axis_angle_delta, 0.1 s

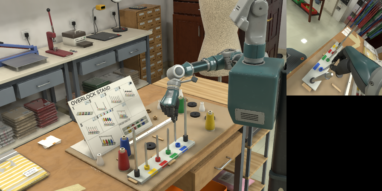R 408 -90 173, -13 3 -99, 3 100 3, 0, tips 16 37 124, 16 57 125, 7 45 63, -10 42 56, -22 42 51. Base. Camera -174 1250 941, 44 -80 -40, -89 -46 -6

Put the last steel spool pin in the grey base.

position: -0.7 0.2 -0.1; thumb: 0.2 1.3 -0.4; index: 0.2 -1.3 -0.5; middle: 0.0 0.0 0.0; ring: 0.0 -0.1 0.1; little: 0.0 0.0 0.0
base: 0.0 0.0 0.0
